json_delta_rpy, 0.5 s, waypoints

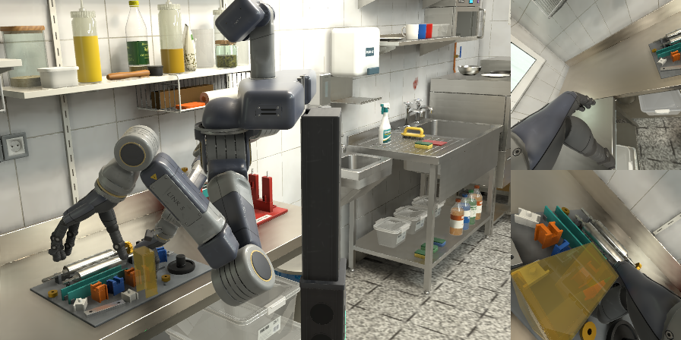R 434 -117 34, -1 0 -100, 97 -26 -1, 14, tips 15 26 124, 15 67 125, 6 44 73, -10 40 65, -21 39 59. L 282 460 363, 0 0 -100, -100 0 0, 96, tips 15 12 123, 21 -106 124, 4 -106 125, -13 -107 122, -28 -104 102. Base. Camera -209 1326 768, 19 -95 -26, -98 -19 -3

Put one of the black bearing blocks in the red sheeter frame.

{"right": {"position": {"x": -2.6, "y": -20.8, "z": 45.1}, "grip": 0.00, "thumb": {"thumb_x": 1.1, "thumb_y": 15.7, "thumb_z": -3.9}, "index": {"index_x": 2.1, "index_y": -15.9, "index_z": -3.9}, "middle": {"middle_x": 0.1, "middle_y": 0.0, "middle_z": -5.8}, "ring": {"ring_x": 0.1, "ring_y": -0.1, "ring_z": -5.3}, "little": {"little_x": 1.3, "little_y": 0.0, "little_z": -3.6}}, "left": {"position": {"x": -0.1, "y": 0.6, "z": 0.3}, "rotation": {"roll": 0.1, "pitch": 0.0, "yaw": 0.0}}}
